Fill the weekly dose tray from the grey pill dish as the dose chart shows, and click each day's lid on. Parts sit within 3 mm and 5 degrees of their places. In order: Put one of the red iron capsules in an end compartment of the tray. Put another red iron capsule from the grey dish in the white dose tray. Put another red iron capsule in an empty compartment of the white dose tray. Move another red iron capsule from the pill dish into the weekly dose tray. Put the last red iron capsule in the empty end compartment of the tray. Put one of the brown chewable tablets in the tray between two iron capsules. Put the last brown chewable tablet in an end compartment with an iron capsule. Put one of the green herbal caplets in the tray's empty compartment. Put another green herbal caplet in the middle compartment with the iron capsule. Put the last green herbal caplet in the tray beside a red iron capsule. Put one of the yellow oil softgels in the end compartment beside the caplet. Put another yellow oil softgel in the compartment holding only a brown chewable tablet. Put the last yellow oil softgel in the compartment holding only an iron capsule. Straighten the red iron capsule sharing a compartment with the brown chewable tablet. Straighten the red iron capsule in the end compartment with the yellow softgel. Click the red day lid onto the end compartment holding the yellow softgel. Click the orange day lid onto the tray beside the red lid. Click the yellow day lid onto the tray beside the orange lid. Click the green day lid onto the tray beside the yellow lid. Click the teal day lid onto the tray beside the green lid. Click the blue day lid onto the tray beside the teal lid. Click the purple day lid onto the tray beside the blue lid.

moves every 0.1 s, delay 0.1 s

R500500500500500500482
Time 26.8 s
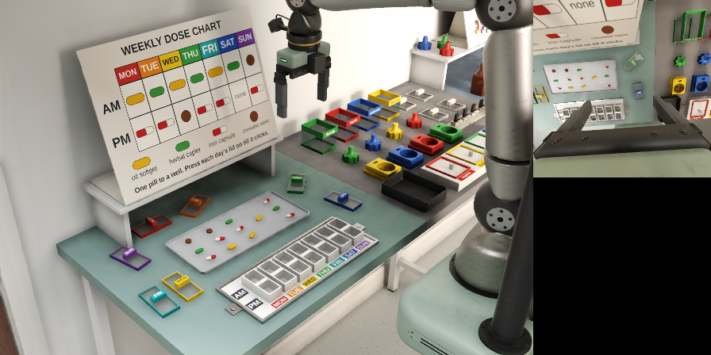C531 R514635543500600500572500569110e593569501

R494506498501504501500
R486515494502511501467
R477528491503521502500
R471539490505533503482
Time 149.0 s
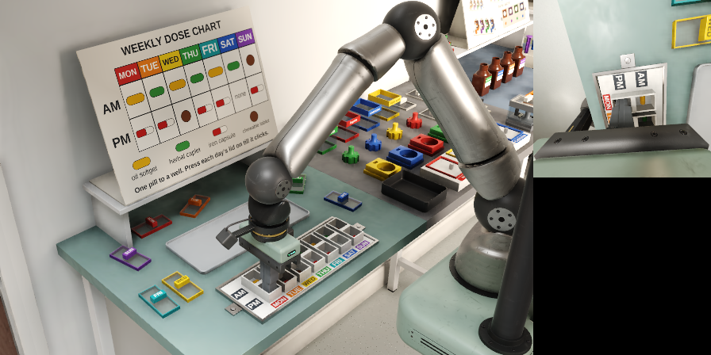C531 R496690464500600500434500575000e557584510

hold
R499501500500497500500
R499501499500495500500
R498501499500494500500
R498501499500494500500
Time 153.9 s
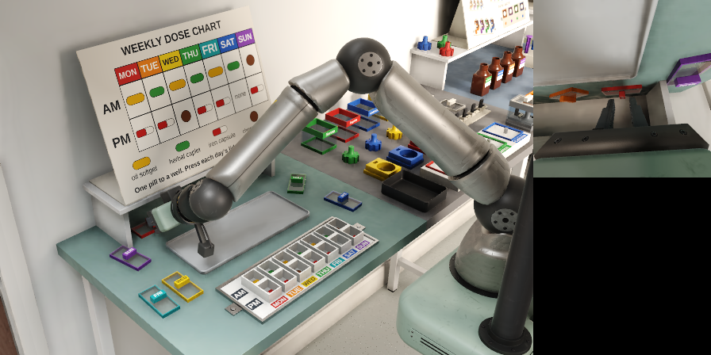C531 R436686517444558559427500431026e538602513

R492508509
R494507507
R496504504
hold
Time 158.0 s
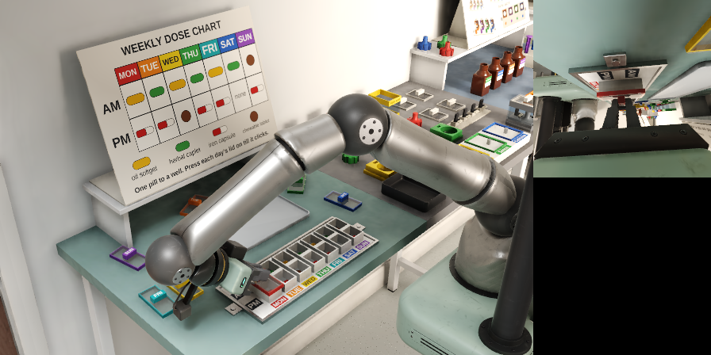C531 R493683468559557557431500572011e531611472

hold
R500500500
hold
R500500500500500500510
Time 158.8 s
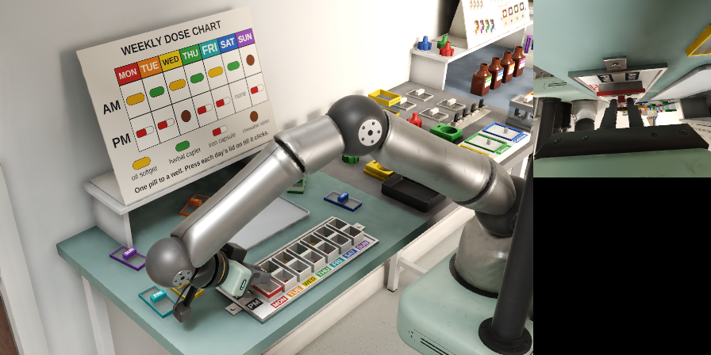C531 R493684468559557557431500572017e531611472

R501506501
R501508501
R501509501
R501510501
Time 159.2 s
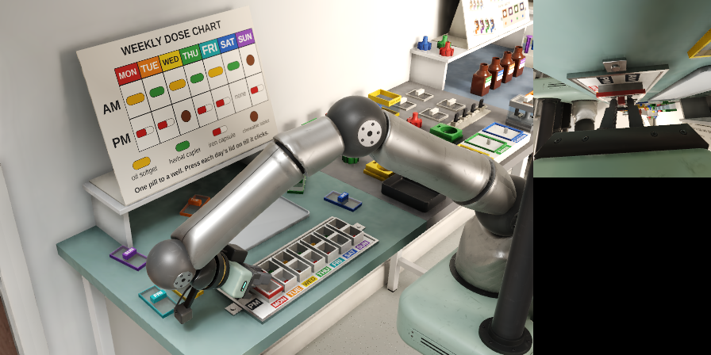C531 R493684469559557557431500572017e530611472

R501510501
hold
hold
R499495500
R497482501498498501500
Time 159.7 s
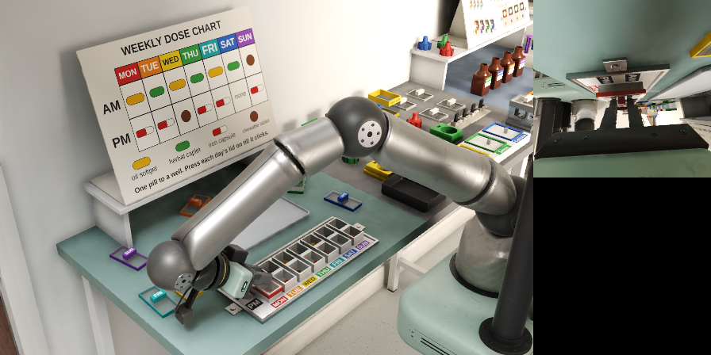C531 R493684469559556557431500572017e530611472

R494477512499492501500
R490484526500483501514
R486494541500472501500
R485499549500465500500
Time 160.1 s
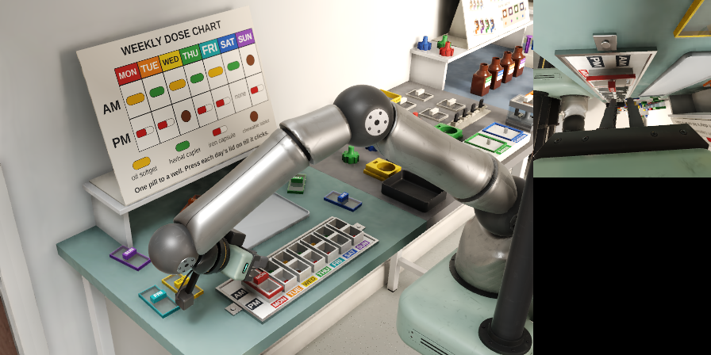C531 R490677474551557564422500562030e534606474

R484502550500461500500
R483504547500459500500
R483504545500459500500
R483505544500460500500
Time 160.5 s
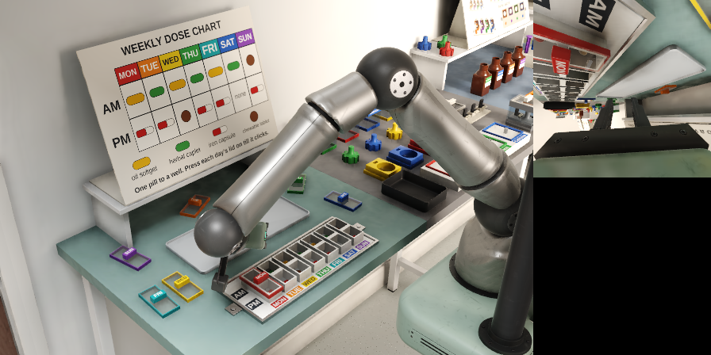C531 R483678498502557582400500503031e548589484

R482506544500460501500
R480506544500460501500
R478506544500462500500
R477506543499464500500
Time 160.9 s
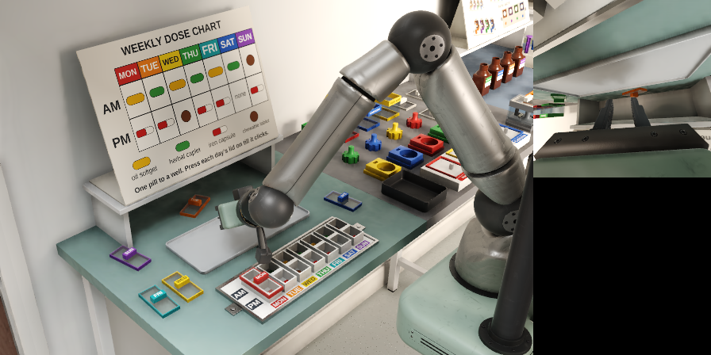C531 R474680517456557569416500446031e561580494

R477506537499471500500
R479505529499479500500
R483506519500488500500
R489506511
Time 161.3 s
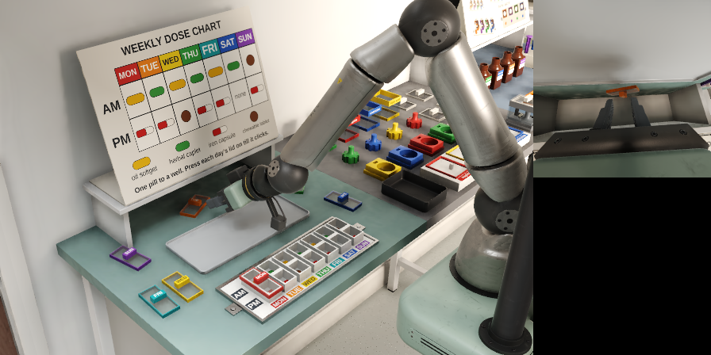C531 R466683531434557549441500420031e563579502

R494504503
hold
hold
hold
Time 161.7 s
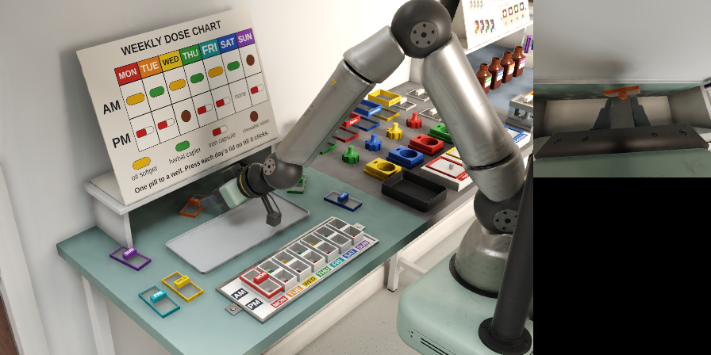C531 R463684534432557546444500417031e560581504

R491501507500494500500
R483503512500488500500
R483507513499491500500
R486508508
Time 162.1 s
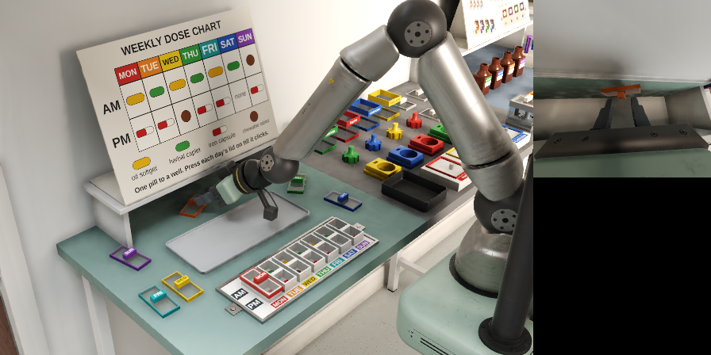C531 R458686538428557538453500412031e559583510

R489508505
R492507505
R495504503
hold
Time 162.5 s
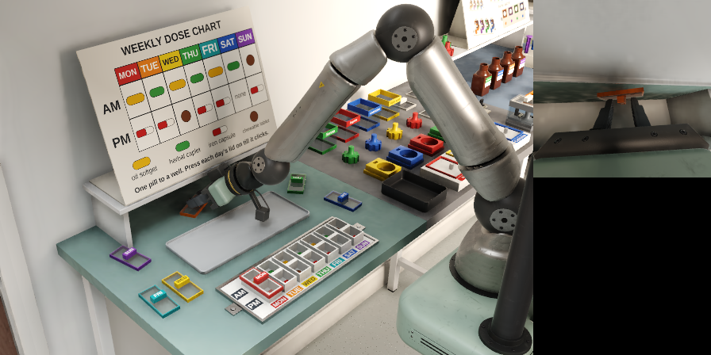C531 R454689539427558538453500411031e555586512

hold
R500500500500500500476
hold
hold
hold
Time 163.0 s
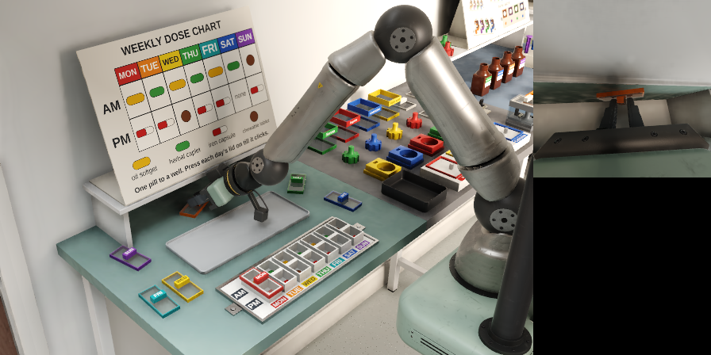C531 R454688539427557538453500411011e555586512

hold
R500500500500500500496
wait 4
R503493499
R508487496
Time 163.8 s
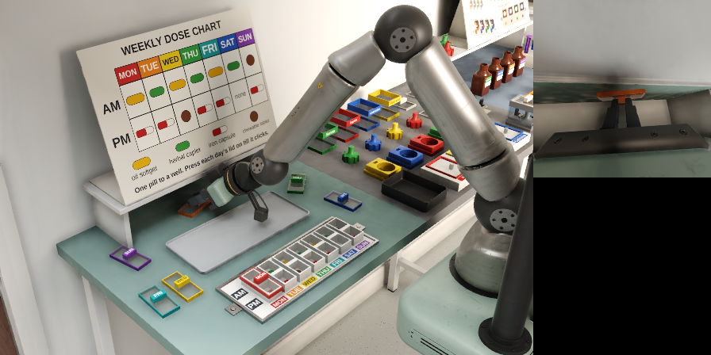C531 R454688539428558538453500411011e555586512

R517488487
R526491479
R532492465
R532494458
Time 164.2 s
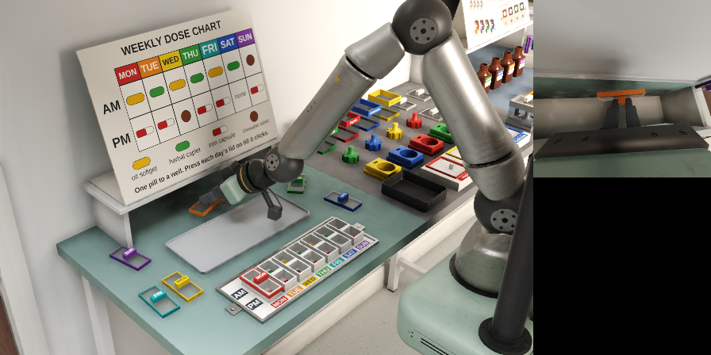C531 R462683532427557538453500411011e562581508

R527501461
R520509471
R510513484
R503512494
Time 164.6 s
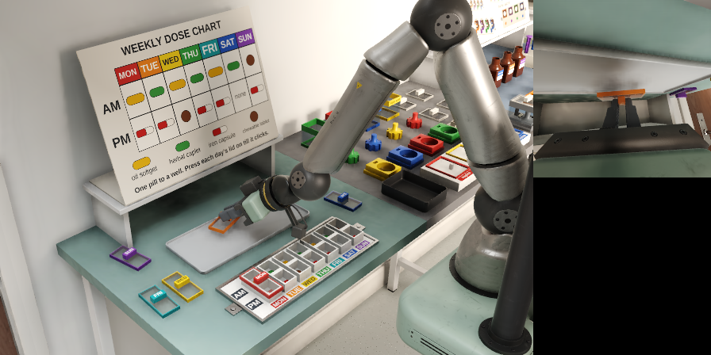C531 R473685517427557538453500412011e567577501

R500509500
hold
hold
hold
R500500500500500500512
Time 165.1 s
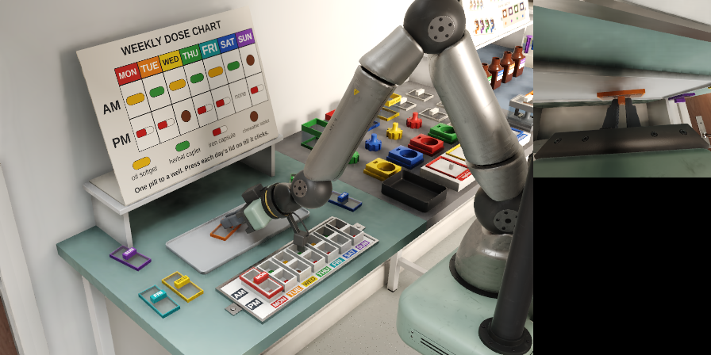C531 R473687517427557538453500411011e565578502

hold
hold
hold
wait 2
R500491500
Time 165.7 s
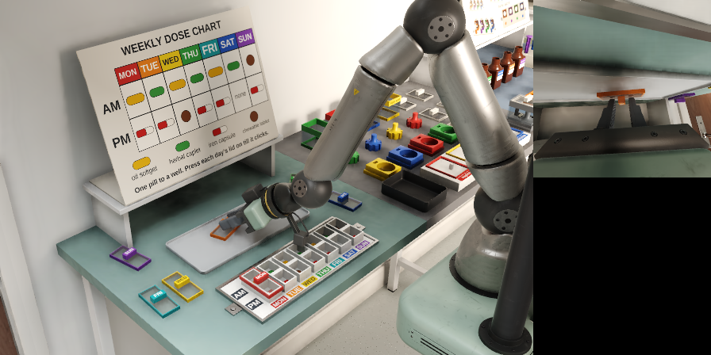C531 R473687517427557538453500411023e565578502

R499483500500501500500
R500483500499508498500
R500488500498517496503
R500493499496524494500
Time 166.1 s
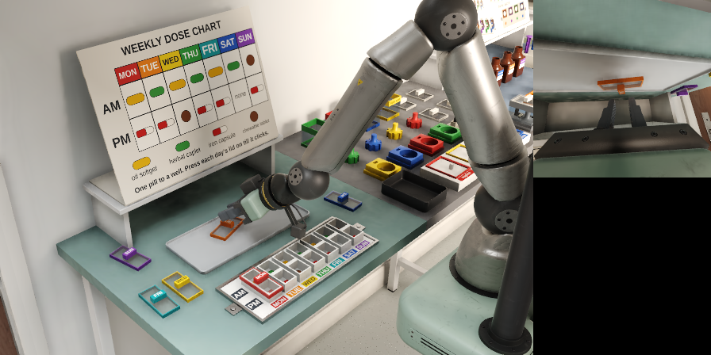C531 R473681517434560546443500418026e569576498

R500498500494528493500
R501500500493530494500e479510500
R501500500491535494500
R501500500489539494500
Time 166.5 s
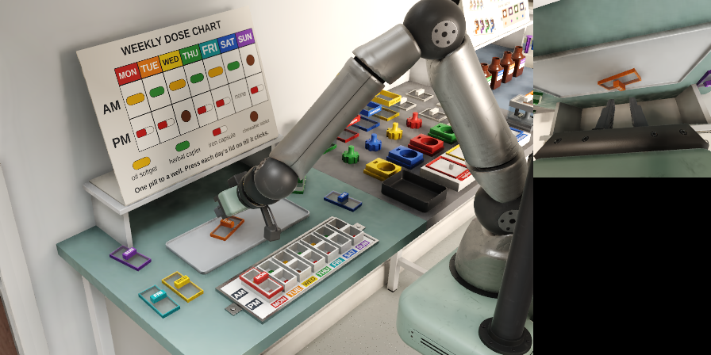C531 R473680517460569561416499446026e563578496

R501501499487540495500
R502500499487541498500
R501500500488541500500
R500500500488541501500
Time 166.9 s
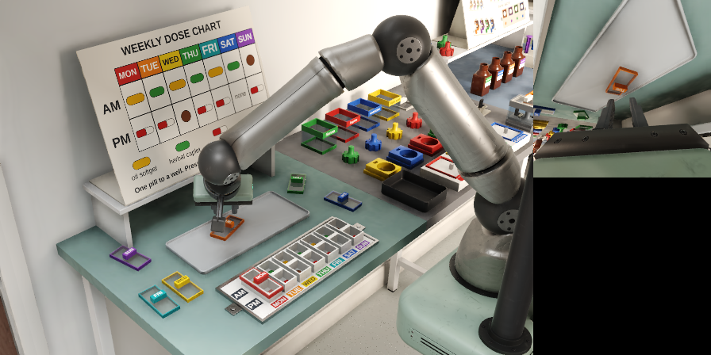C531 R473680516506583555401499512026e548589499

R500500501488540503500
R501500500489540506500
R501499500490541507500
R500499500490540508500
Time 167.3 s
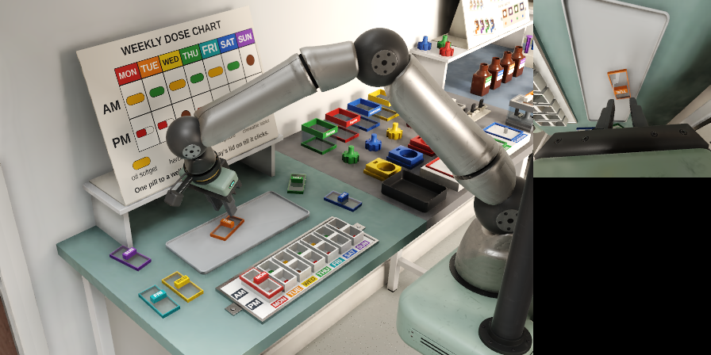C531 R474680516525591533421499562026e543593503

R500499500492540510500
R500499500494540511500
R500499500496540512500
R501499500498540512500
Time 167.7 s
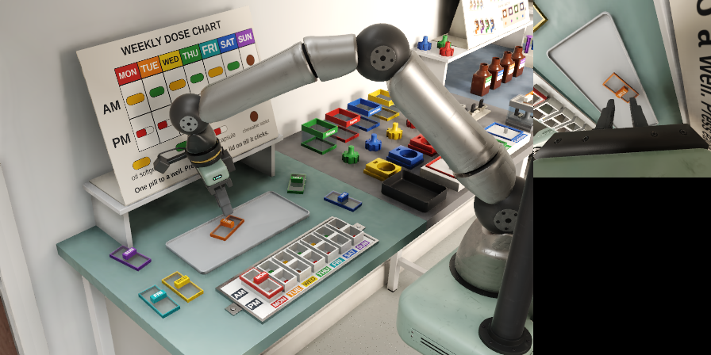C531 R474679516520598505479499598026e547591508

R501499500499540512500
R500499500501538512500
R501499500502533510500
R501502499502525508500
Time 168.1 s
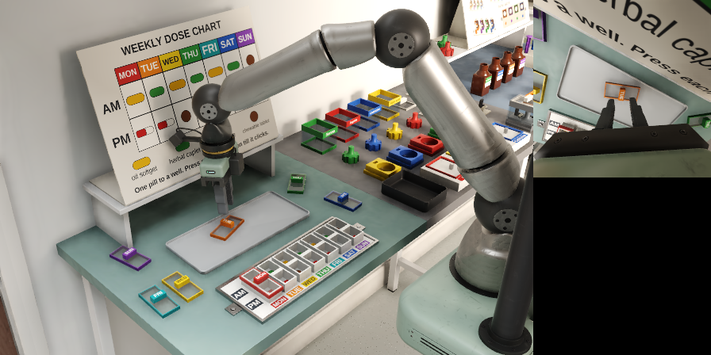C531 R474679516505600499530500595026e553586507

R500508501501514504500
R500510500
R500507500
hold
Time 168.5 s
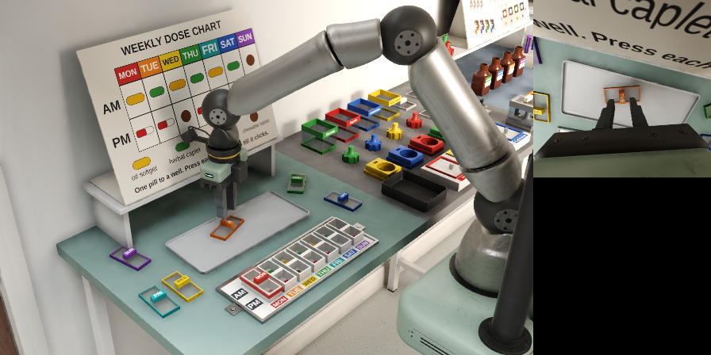C531 R474682516500600500546500589026e555584505

R500500500
hold
R500503500
R500511500500501500500
R500518501
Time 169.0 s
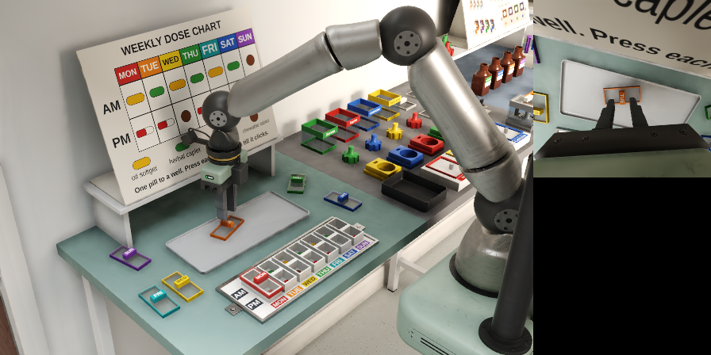C531 R474684516500600500547500588026e554585505

R500516500
R500510500
R500505500
R500503500
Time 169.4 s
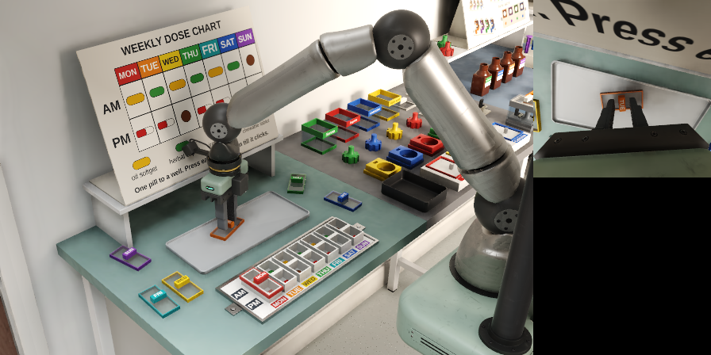C531 R474689516500600500547500588026e552586506

hold
hold
R500500500500500500481
hold
hold
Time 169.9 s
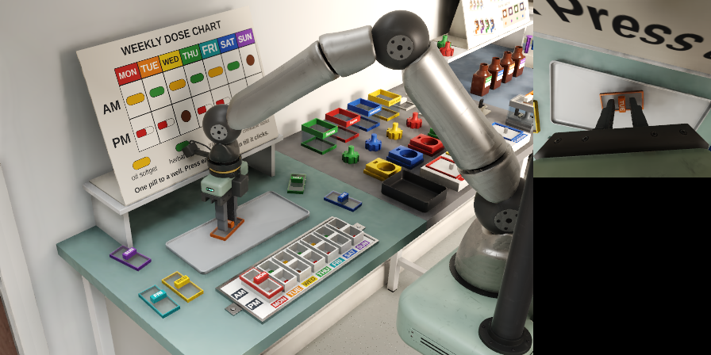C531 R474690516500600500547500588013e552587506

hold
hold
R500500500500500500496
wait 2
R500492500
R501484499500499500500
R506478491500492500500
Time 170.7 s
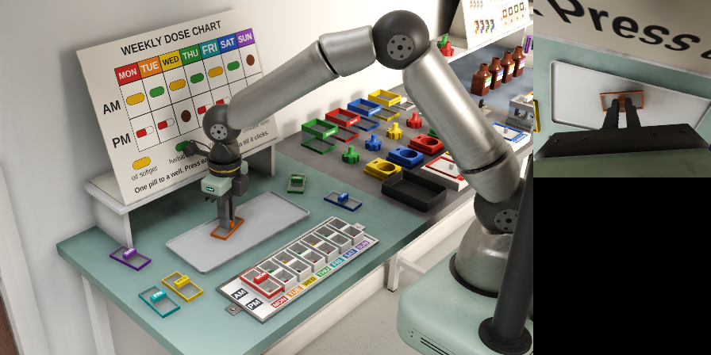C531 R474688516500600500547500588011e553586506

R512476480500482500500
R520478467500471500500
R525482458500463500500
R527487455500459500500
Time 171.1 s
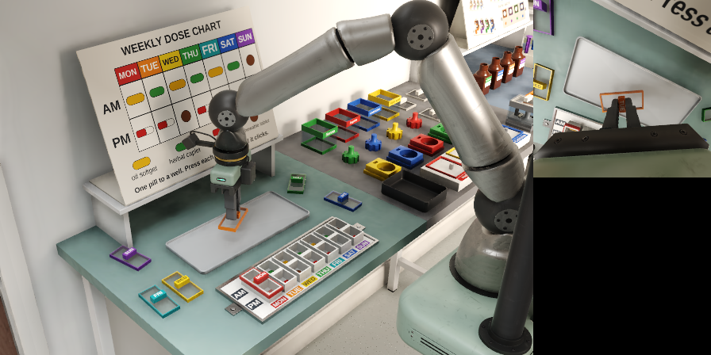C531 R480678506500600500515500599011e564579502

R527492455500459499500
R528497454500459499500
R528500454500461500500
R524506461500468500500
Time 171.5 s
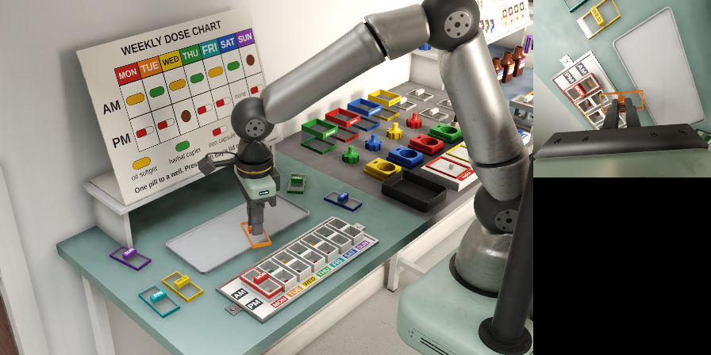C531 R492675485500600500454500589011e573574497

R518513470500477500500
R510515483500487500500
R504513494
R500508500
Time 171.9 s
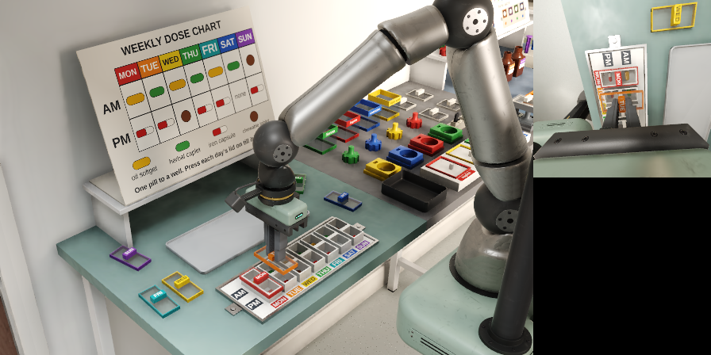C531 R499680474500600501430499572011e573574496

hold
hold
hold
hold
R500503500
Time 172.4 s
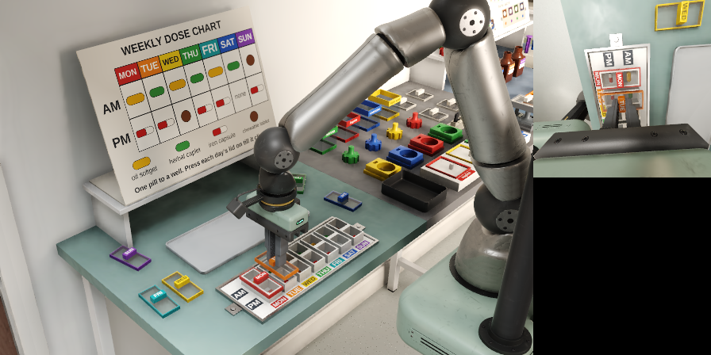C531 R499681475500600500430499572011e573574496

R500506500
R500507500
R500507500
R500506500
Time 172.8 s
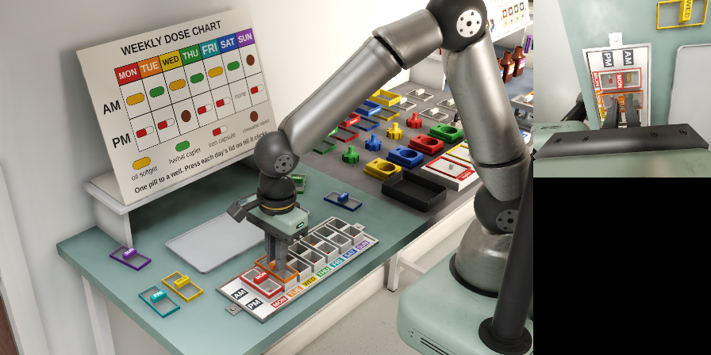C531 R499684475500600500430499572011e572575496

R500505500
R500503500
hold
hold
